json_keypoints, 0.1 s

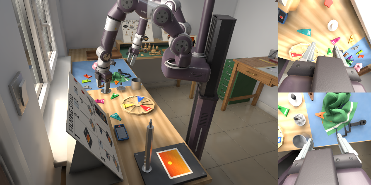R 442 -304 175, 29 16 -94, 54 -84 3, 82. L 470 216 188, 15 -15 -98, 86 -46 20, 60. Base. Camera 70 1105 688, 17 -86 -48, -98 -22 4
{"right": {"points": [406.8, -322.7, 287.7, 415.0, -261.0, 173.3, 469.3, -346.7, 176.0]}, "left": {"points": [451.6, 233.6, 305.8, 504.3, 197.5, 196.5, 434.9, 234.6, 180.3]}, "base": [0.0, 0.0, 0.000]}

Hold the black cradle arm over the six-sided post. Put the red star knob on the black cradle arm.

{"right": {"points": [403.7, -370.4, 249.5, 415.2, -314.1, 132.6, 468.7, -400.0, 140.5]}, "left": {"points": [488.4, 246.6, 275.5, 529.8, 224.1, 158.0, 458.7, 261.2, 153.3]}, "base": [0.0, -0.1, 0.000]}
